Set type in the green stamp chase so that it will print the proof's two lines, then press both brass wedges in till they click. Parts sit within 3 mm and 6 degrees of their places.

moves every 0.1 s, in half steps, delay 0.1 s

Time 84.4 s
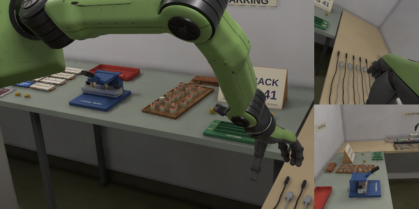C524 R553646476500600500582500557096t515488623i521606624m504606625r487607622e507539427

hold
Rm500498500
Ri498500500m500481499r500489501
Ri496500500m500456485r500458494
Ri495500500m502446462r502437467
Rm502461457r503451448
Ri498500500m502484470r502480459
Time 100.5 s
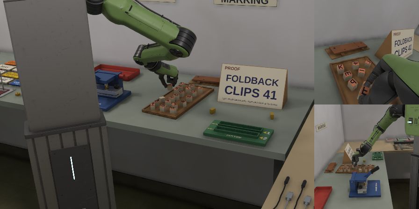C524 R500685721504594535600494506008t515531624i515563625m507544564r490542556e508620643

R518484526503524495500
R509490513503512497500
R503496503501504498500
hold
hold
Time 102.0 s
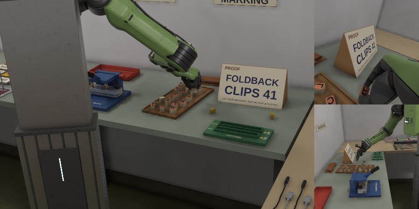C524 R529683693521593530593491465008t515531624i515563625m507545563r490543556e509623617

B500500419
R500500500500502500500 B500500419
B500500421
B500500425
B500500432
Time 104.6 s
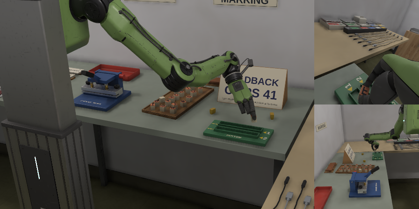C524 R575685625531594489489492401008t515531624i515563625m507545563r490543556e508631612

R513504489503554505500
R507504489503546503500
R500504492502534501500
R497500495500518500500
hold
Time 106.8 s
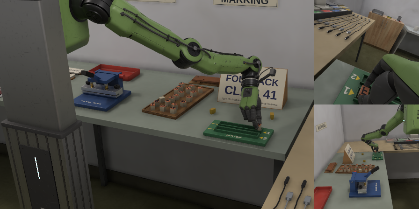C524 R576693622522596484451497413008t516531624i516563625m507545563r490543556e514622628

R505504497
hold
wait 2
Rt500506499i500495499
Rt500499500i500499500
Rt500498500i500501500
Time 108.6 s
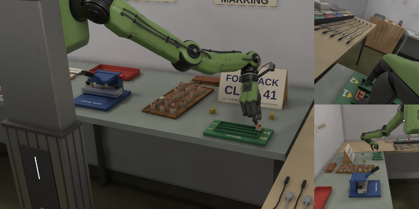C524 R576686623521596481456492410017t515525624i515569625m506545571r490541565e513624625

R484496512499484512500
R492500506
Rm500499501
hold
hold
R500494500m500500501
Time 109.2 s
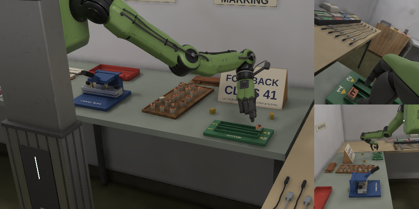C524 R573686625517597482465489407017t515525624i515569625m506543574r490540566e511627622

R499484502e501484502
R500468500e499468502
R498454499e500456500
R498446499e501452498
R498444499e502452499
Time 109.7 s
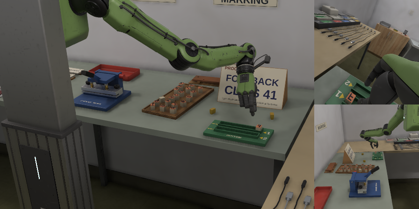C524 R573678625517597482465489407017t515525624i515570625m506543574r490540566e511621622

R498448499e502452501
R500450500e502452501
R500452500e502452501
R498452499e502452501
R498458499e499454502
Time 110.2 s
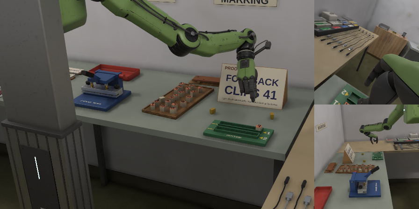C524 R573663625517597482465489407017t515525624i515570625m506543574r490540566e511606622

R498468499e499458504
hold
hold
hold
hold
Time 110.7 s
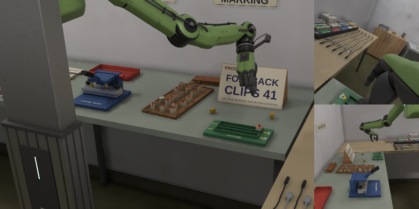C524 R573660625517597482465489407017t515525624i515570625m506543574r490540566e511601622

hold
hold
R500498500 B500500505
B500500517
B500500531
R499498504 B500500545
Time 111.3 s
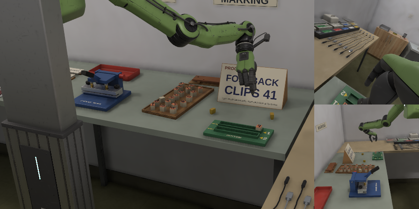C524 R573659632518597483469489405017t515525624i515570625m506543574r490540566e511601627

R497498505 B500500556
B500500566
B500500573
B500500576
R499500502 B500500579
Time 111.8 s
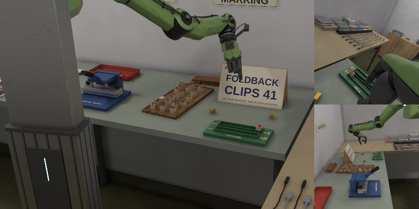C524 R564659672521597488492489401017t515525624i515570625m506543574r490540566e506601652

B500500579
B500500578
R498498499 B500500572
B500500565
B500500555
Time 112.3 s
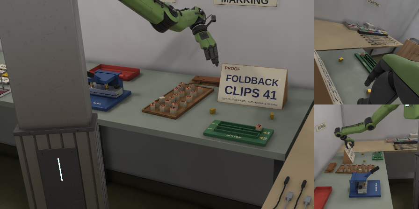C524 R544659714524597494519489402017t515525624i515569625m506543574r490540566e494601679

R502500499 B500500544
B500500531
R502500499 B500500517
R502500499
hold
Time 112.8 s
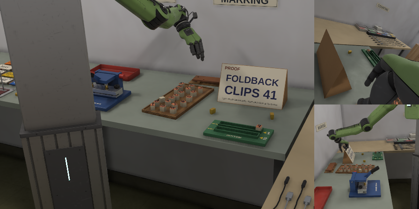C524 R534659728525597496528489405017t515525624i515570625m506543574r490540566e487601688

hold
hold
hold
R486510498497492503500
R471524494494480509500
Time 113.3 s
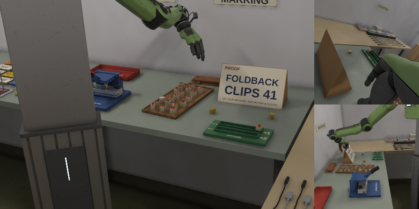C524 R535659728524597496529489405017t515525624i515570625m506543574r490540566e487601688

R453544489489470518500
R445558489487464524500
R438572492488460530500
R439576494490458530500
R442576491490458528500
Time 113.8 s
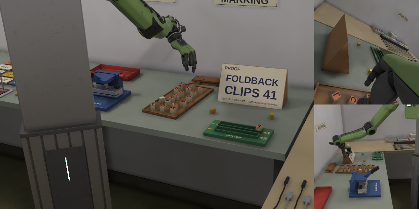C524 R519676725505599490561489421017t515525624i515570625m506543574r490540566e481610681

R447568488493458527500
R458554489494466521500
R467540491498474514500
R483522495500486508500
hold
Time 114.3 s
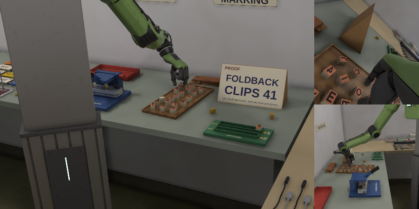C524 R509688722492599486581498441017t515525624i515569625m506543574r490540566e477615676

R499500502
hold
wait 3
R498498501
hold
hold
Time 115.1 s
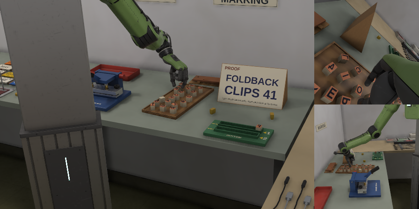C524 R509688722492599486581498441017t515525624i515570625m506543574r490540566e477616676

R500500500
hold
R503504497
R508508492501498498500
R513512489
R513512489
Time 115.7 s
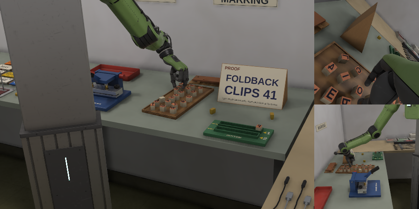C524 R510690721493599486581498442017t515525624i515570625m506543574r490540566e477616675

R510510492
R505508497498500501500
R502510499497500503500
R500514500
R500518500501500502500
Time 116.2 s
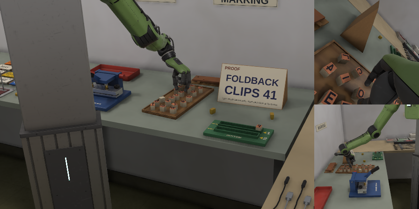C524 R512693720491598484581498442017t515525624i515570625m506543574r490540566e477615677

R498518499
R498514499
hold
R500502500500500500500
R500500500
Rt500505500i500495500
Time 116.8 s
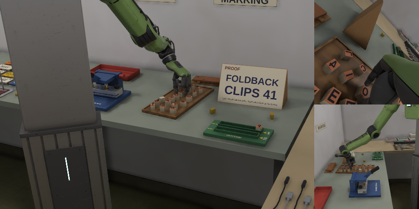C524 R512695720490598485581500442017t515525624i515570625m506543574r490540566e476615678

hold
Rt500505500i500495500
Rt500504500i500495500
Rt500501500i500498500
Rt501504498i501495498m500500499r500500499
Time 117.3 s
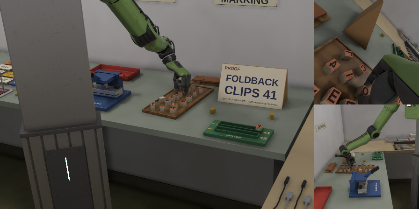C524 R512695720490598485581500442009t515530625i515564626m506543574r490540566e476615678

Rt501509497i501491497m500500497r500500497
Rt501511497i501490497
Rm500500497r500500497
Ri502490497m500500497r500500497
Rm500500497
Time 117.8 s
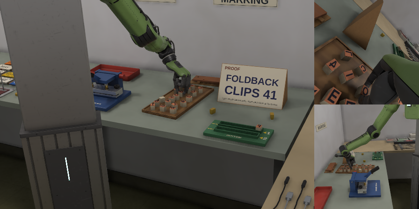C524 R512695720490598485581500442008t515531624i515563625m506544571r490541562e476615678

Rm500500497r500500497
hold
R500492500i501490497m500500497r500501497
R498478501499500498500
R502464501499496496500m500500497r500501498
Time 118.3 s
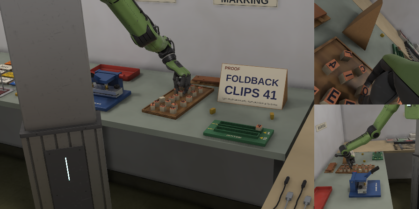C524 R512694720491598485581499442008t515531624i516563625m506544566r490541557e476615677

R509452496497492495500
R528452489498482493500
R549462480500468492500m500501498r500501499
R564476472502456492500
R567484468503450490500
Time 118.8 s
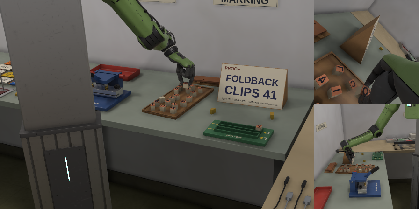C524 R521683716501599484592493461008t515531624i515563625m506545563r490543556e486615664

R563490467501452490500
R557496464501454490500
R548500467500460492500
R539502471500468494500
R524502481501480496500
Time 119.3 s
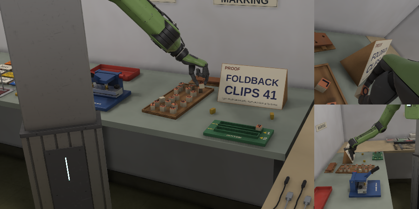C524 R535682708514598487599486497008t515531624i515563625m506545562r490543556e498609647

R511500490
hold
R499500502500500500500
hold
hold
